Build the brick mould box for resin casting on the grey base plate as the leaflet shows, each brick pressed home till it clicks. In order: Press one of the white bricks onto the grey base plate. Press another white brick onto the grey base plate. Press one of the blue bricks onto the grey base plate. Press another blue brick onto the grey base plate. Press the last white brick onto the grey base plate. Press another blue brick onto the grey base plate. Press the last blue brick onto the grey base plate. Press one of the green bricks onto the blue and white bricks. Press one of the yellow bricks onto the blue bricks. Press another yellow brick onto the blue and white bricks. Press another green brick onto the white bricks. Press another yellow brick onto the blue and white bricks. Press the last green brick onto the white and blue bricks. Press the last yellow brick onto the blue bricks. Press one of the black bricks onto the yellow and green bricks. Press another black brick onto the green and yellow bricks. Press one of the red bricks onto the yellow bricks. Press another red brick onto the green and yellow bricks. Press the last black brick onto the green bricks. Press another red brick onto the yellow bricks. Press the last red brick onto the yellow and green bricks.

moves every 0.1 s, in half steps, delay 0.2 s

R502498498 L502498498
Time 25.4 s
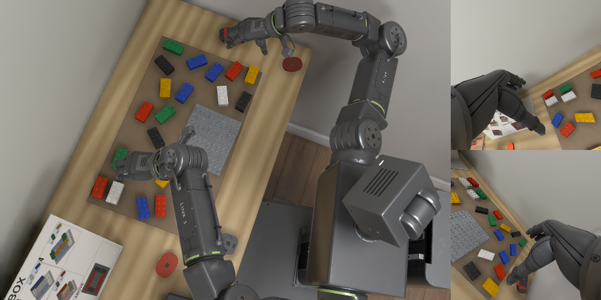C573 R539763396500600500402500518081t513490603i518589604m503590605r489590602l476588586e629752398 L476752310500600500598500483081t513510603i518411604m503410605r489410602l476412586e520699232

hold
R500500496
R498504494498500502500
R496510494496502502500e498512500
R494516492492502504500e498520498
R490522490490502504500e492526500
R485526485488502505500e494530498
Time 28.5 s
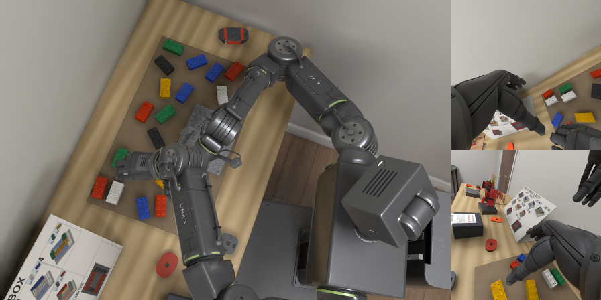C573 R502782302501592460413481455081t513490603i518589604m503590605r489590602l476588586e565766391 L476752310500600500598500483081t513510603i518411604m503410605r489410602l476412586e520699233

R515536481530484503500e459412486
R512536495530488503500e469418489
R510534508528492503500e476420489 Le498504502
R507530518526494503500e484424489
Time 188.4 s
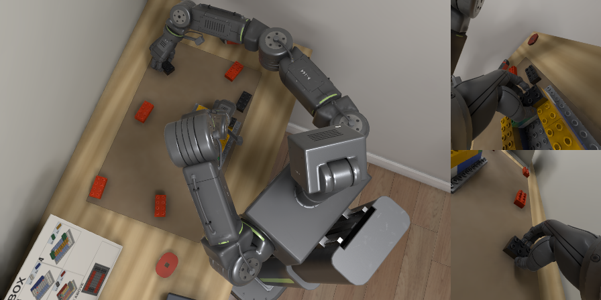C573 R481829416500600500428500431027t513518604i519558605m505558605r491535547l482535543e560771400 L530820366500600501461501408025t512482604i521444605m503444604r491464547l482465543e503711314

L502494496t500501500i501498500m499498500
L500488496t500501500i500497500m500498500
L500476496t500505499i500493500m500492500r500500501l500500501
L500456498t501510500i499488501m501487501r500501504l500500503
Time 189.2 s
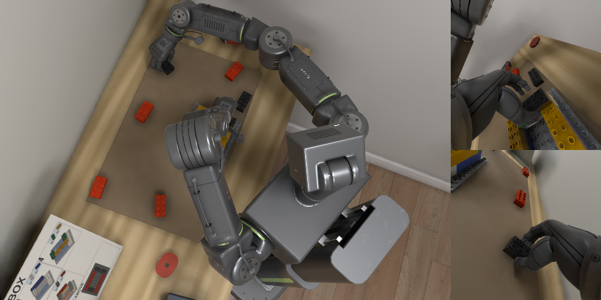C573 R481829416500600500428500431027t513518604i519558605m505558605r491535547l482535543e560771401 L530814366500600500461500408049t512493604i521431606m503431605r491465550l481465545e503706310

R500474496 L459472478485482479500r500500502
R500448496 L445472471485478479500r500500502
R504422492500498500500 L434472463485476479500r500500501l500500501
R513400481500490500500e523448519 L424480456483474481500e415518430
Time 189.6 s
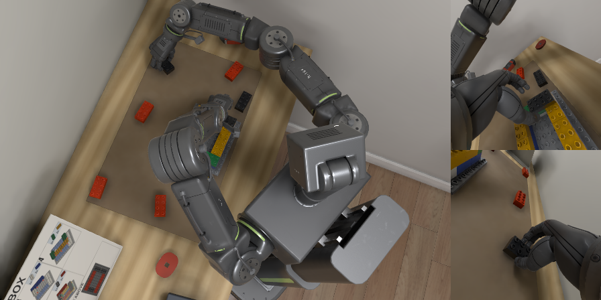C573 R481828416500600500428500431027t513518604i519558605m505558605r491535547l482535543e561770401 L526807364509599494469497405051t513493604i521430606m505429605r491466555l482467549e495704303

R528396461500482500500e539444524 L414490452481472479500
R549418432500474500500e563452533 L402498447481470479500e402546413
R571446405498470500500e578468536 L397502443481466479500e406552404
R583474388498470500500e585482532 L391502439481464485500e419552396
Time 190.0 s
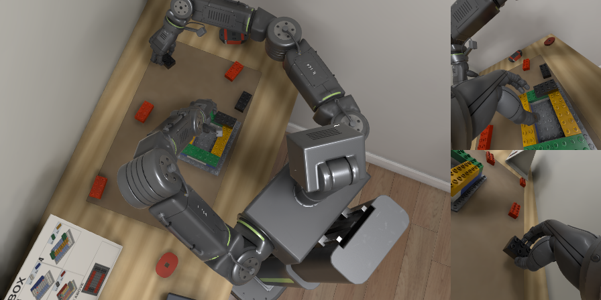C573 R483813414500600501431500428027t513518604i519558605m505558605r491535547l482535543e565762405 L515803358523596487482491402051t513493604i521430606m505429605r492466556l482467550e482706291

R590488380498470500500e581490526 L395500439482464491500e439542401
R592498378498470500500e571496519 L408500448486466497500e458530418
R590502380498470498500e559500513 L424500456490472500500e473522435
R583508386496470498500e548502508 L436500463492474502500e482516447
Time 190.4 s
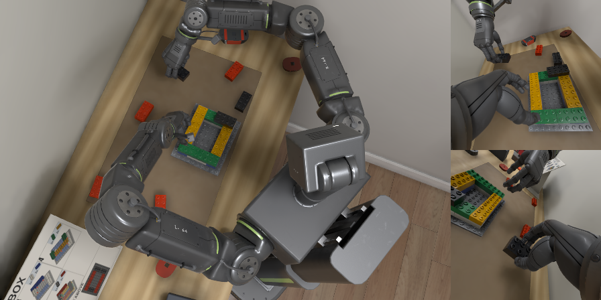C573 R495807397499600501444500417027t513518604i519558605m505558605r491535547l482535543e579757410 L497803348536592483501482402051t513493604i521430606m505429605r492466556l482467550e468714274

R575514399496474498500 L440500465494476502500e486514451
R558518423 L441498467496476502500e490512451
R538522448 L444498465496474504500e488518447
R521530471498496500500t500515496r500501500 L444500465496474504500e488522447
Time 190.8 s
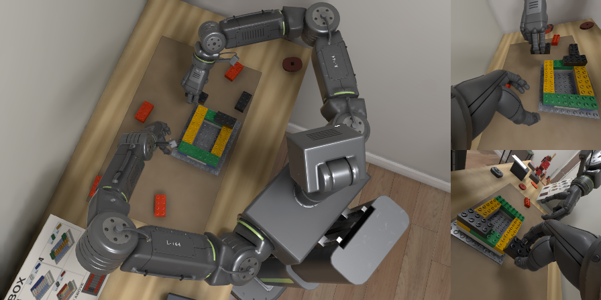C573 R509808379499600500458500409027t513518604i519558605m505558605r491535547l482535543e589757412 L485804341539591485516477404051t513493604i521430606m505429605r492466556l482467550e464717263

R511538486 L444500465496472504500e488524447
R508538494 L443498467496472506500e490526447
R510532494 L443498467498472506500e492526448
R510522494 L446498465498472506500e494526450
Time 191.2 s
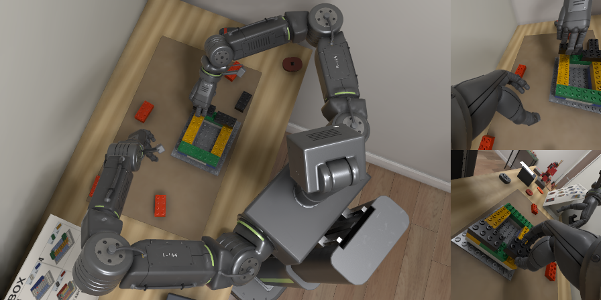C573 R514812372500600500461500408027t512518604i519558605m505558605r492536547l482535543e591759413 L475804335540591489531475408051t513493604i521430606m505429605r492466556l482467550e462720254

R510514494 L448498466498470506500e496526452
R506508496 L449498468500470508500e498526454
L449500468500470510500e498526458
L449500470500470510500e500524460
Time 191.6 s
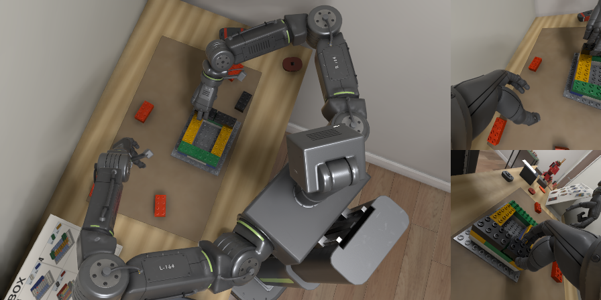C573 R515817371500600499462499408027t512518604i519558605m505558605r492536547l482535543e592761413 L466803330539592494547475415051t513493604i521430606m505429605r492466556l482467550e461725245

L455498472500472508500e500524466
L471498481500480506500e499520478
Le500508490
hold
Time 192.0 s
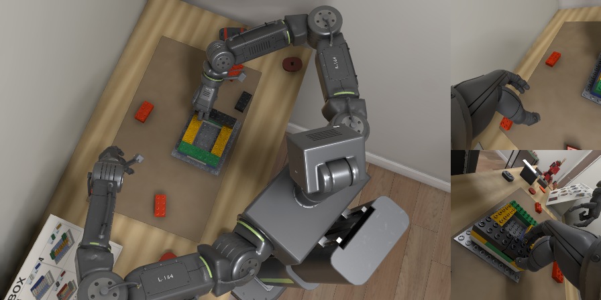C573 R515817371500600499462499408027t511518604i519558605m505558605r492536547l482535543e592761413 L457804325535594500562477425051t513493604i521430606m505429605r492466556l482467550e461729237

Rt503515497
hold
hold
L492498494500494502500e498508494
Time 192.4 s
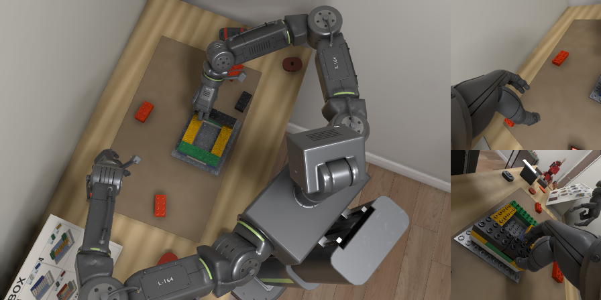C573 R515817371500600499462499408027t512518604i519558605m505558605r492536547l482535543e592761413 L455804324533594502566478428051t513493604i521430606m505429605r492466556l482467550e461730235

L479498485500484506500e499520482
L467498478502476510500e499530472
L461500474501470512500e499536470
L463508476499470512500e497534478
L465520478493472512500e492532492
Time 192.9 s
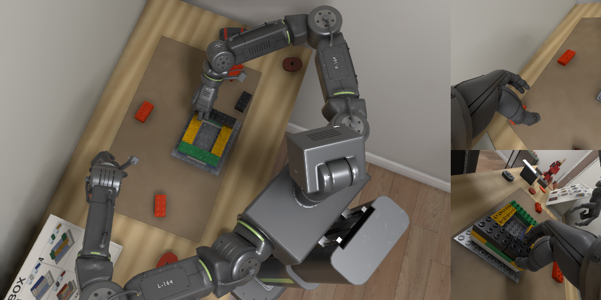C573 R515817371500600499462499408027t512518604i519558605m505558605r492536547l482535543e592761413 L452803322531595504571480432051t513493604i521430606m505429605r492466556l482467550e461733233

L467530478491472512500e490532504
L467534480489472514500e490528508
L471536483489474514500e489526512
L477538485491476516500e489526516
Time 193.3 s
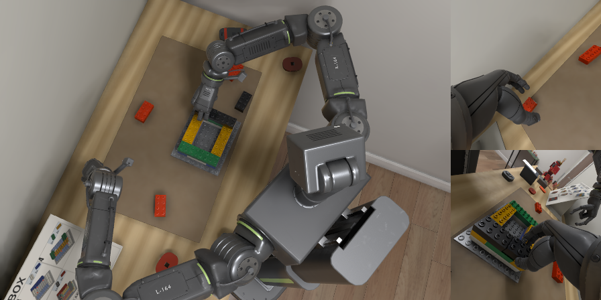C573 R515817371500600499462499408027t512518604i519558605m505558605r492536547l482535543e592761413 L445806318524597506582483446051t513493604i521430606m505429605r492466556l482467550e461739230

L481538487491476516500e487528517
L483538487491478516500e487530517
L484538489493478516500e487532519
L490538492493480516500e487534521
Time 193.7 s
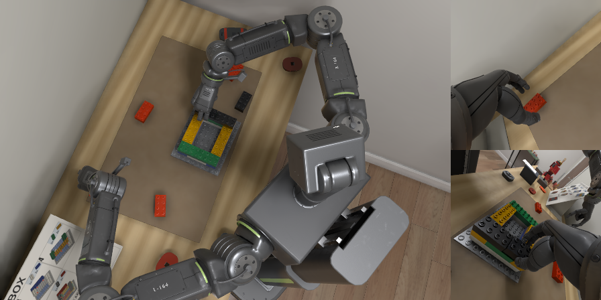C573 R515817371500600499462499408027t512518604i519558605m505558605r492536547l482535543e592761413 L440813316515599504591488459051t513493604i521430606m505429605r492466556l482467550e459743232

L494538494495482518500
L496538496495484518500
L498530496497488514500
hold
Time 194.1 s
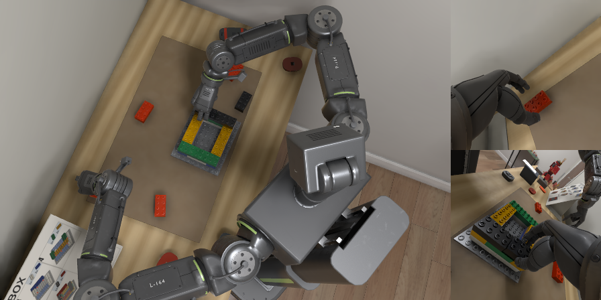C573 R515817371500600499462499408027t512518604i519558605m505558605r492536547l482535543e592761413 L438819314506600501596495471051t513493604i521430606m505429605r492466556l482467550e457749235

hold
L502500500
hold
hold
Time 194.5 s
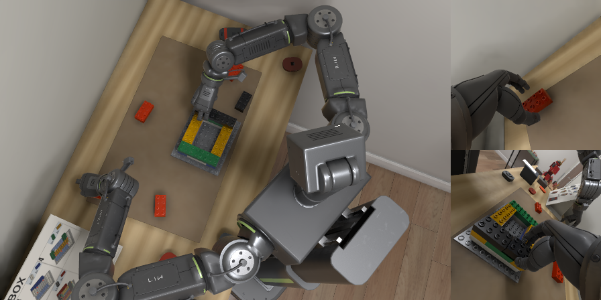C573 R515817371500600499462499408027t512518604i519558605m505558605r492536547l482535543e592761413 L437823313500600500597500476051t513493604i521430606m505429605r492466556l482467550e456750237

R502498502500502500500t503515497 L498516500500504500500t500496500i499503499m500504500
L494532500500506500500t500494500i499504499m500505500
R504498502 L496536500500506500500i500505500m500505500
R504500500500502500500 L498526500t500495500i500505500m500505500
R504502500 Lt500496500i500505500m500505500
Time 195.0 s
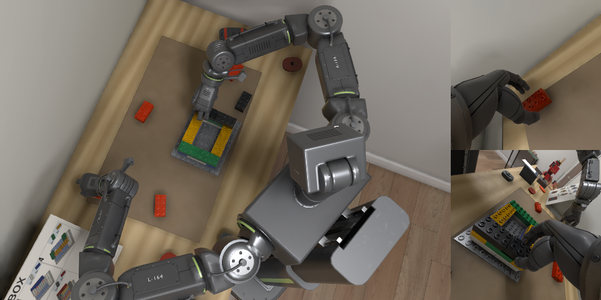C573 R515817372500600499461499408027t513518604i519558605m505558605r492536547l482535543e592760413 L436826314500600500597500475045t513490604i520432605m505432605r492466556l482467550e456751238

R504504500 L502504500t500496500i500505500m500505500
Lt500496500i500505500m500505500
Lt500496500i500504500m500505500
Lt500496500i500505500m500505500
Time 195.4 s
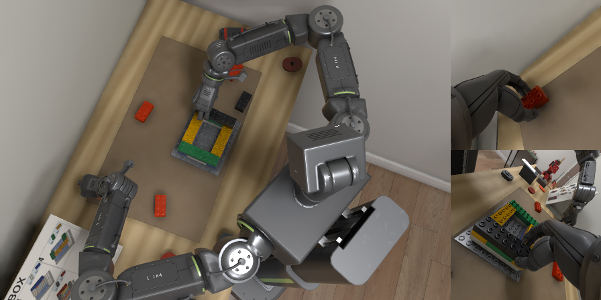C573 R515817372500600499460499408027t512518604i520558605m505558605r492536547l482535543e593761413 L436829314500600500596500473034t513485604i520438605m505438605r492466556l482467550e455753238

Lt500501500i499500500m501500500
Lt500495499i500502499m500502499r500500499
Lt501488498i499505499m500504499r500500497l500500498
Lt501484497i500507499m499507498l501500498
Li499507499
Lt501485496i499509498m500508497r500500498l501499498
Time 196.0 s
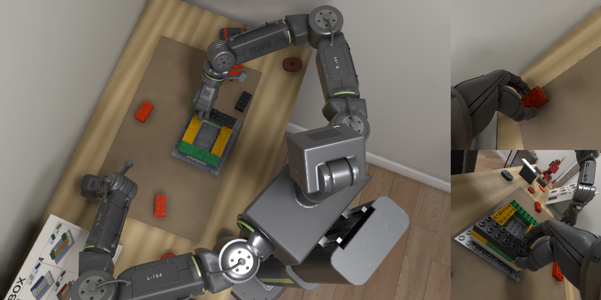C573 R515817372500600499460499408027t512518604i520558605m505558605r492536547l482535543e593761413 L436829314500600500596500473028t513482604i520441605m505441605r492466555l482467549e455753238

Lr500500498
R504506500t504526491i499487497m500487495l500500501 Lr500500498l500500498
R504512500t506539481i498480493m499481491 Lr500500498l500500498
R504518500t507543478i497478492m499478490
R504524498t507543477i497476491m499478489 Lr500500498l500499498
R502528498l500500499
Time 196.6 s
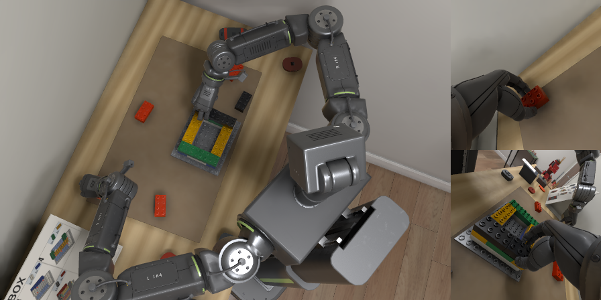C573 R515818372499600499460499408026t513519604i520558605m505558605r492536547l482535543e593761413 L436829314500600500596500473027t513481604i520442605m506442605r492466551l482467546e455753238

R502530498t506542478
R504528498 Lr500499499l500499499
hold
hold
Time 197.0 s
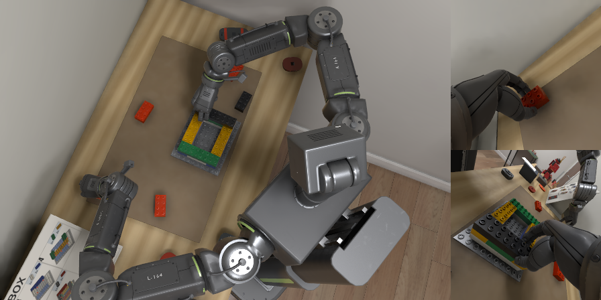C573 R515819372499600500460499408025t513519604i521556605m508557604r492536547l481535543e592762413 L436829314500600500596500473027t513481604i520442605m506442605r492466549l482466544e455753239

hold
R504510498t504535486i497483494m497485495 L502490500r500499499
R502500498t501513498i499494499m499494499 L502478500
R502498498t500499500i500501500m501500500 L502452500
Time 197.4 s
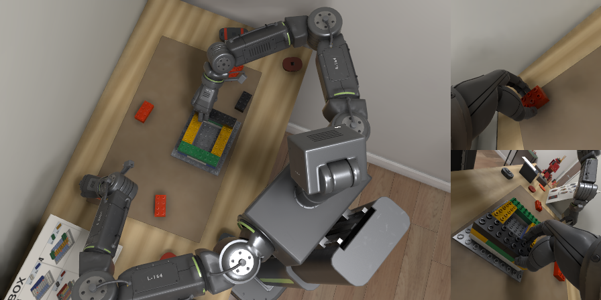C573 R515819371499600500460499408025t513518604i521556605m508556603r492536547l481535543e592762413 L436829314500600500596500473027t513481604i520442605m506442605r492465548l482465543e455753239

R502498498t500499500m501501500 L504428500
R502492498t500499500i500502500m500502500 L514406505500502500500
R504482498t500499500i500502500m500502500 L531398511500504500500
R504462498t500495499i500506500m500506500r500499501l500500501 L565414525500506500500
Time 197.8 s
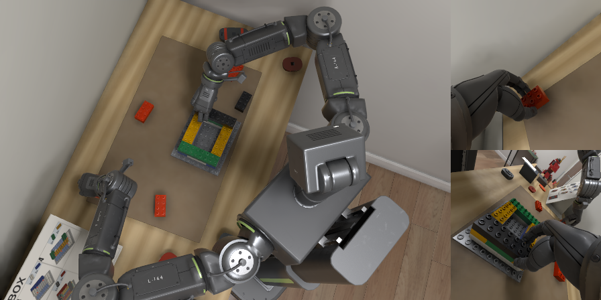C573 R515819371500600499460499408029t513516605i521557605m508557604r492536547l481535543e592762413 L436823314500600500596500473027t513481604i520442605m506442605r492465547l482465543e456751236

R506444500500498500500t500491499i500511500m499512501r500499504l501498502 L596438539e494454548
R514448509500488500500i500511500m498512501r500499503l500499503 L620466548500506500500e492436582
R523460519500476500500t500495500m498507501r500499506l501498504 L632484552498506500500e497416612
R535478530500464500500t500499500l501500505 L636496552498506500500e510406637
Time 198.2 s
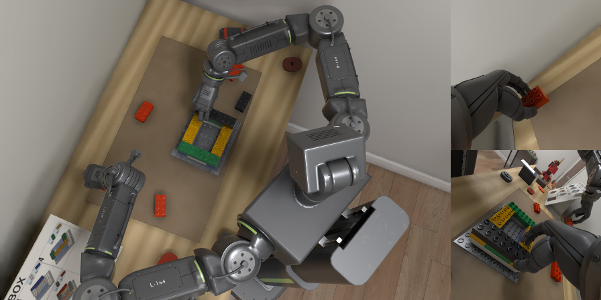C573 R515814371500600500460499408040t513511604i521563605m508564604r492535548l481534544e593760413 L445808317500600500596500471027t513481604i520442605m506442605r492465547l482465543e457746237

R542488536500458500500i499501500r500499504e510494500 L638500553498506500500e527400655
R546494540500454500500r500500502e508484500 L638500553e544400662
R548496540500452500500l500500501e506470500 L638500553500506498500e570402667
R548498540500452500500e502464500 L638500551e594408665
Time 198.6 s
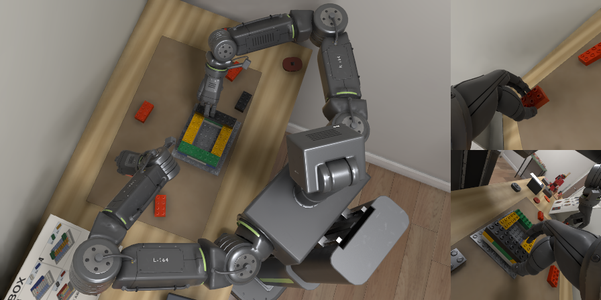C573 R520809375500600500477500403051t513507604i520571605m506571605r492534554l482533549e595759413 L466807327499600500595501468027t513481604i520442605m506442605r492465547l482465543e457731257

R548498540500452500500e500460498 L638500551500506498500e613418655
R548498540500452500500e496450496 L636500550e621438642
R548498538500452498500e488432491 L636502552500506500500e614466625
R540498534502458498500e485424487 L636502552500506498500e599494611
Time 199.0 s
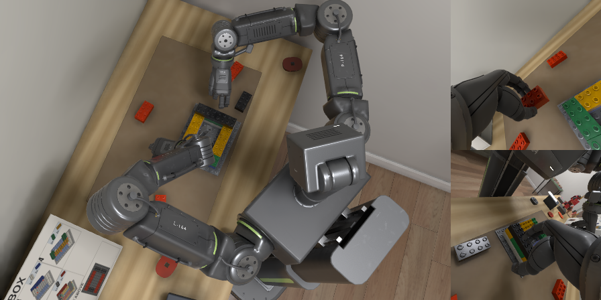C573 R528809383499600499504499400051t513507604i520571605m506571605r492534555l482533550e596753413 L489806336499600500594501465027t513481604i520442605m506442605r492465547l482465543e471715285

R533498528502468498500e483430487 L636504552500506498500e567532599
R519498517502480500500e486454489 L622508546500506498500e544554588
L606512539
L581516530
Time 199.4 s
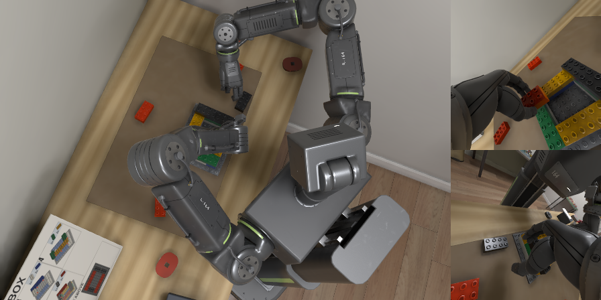C573 R535809389500600499529499404051t513507604i520571605m506571605r492534555l482533550e595742412 L511807345499600499593501462027t513481604i520442605m506442605r492465547l482465543e488712305

L557520521502502498500
L531528511
R500498496 L514536505
L504536502
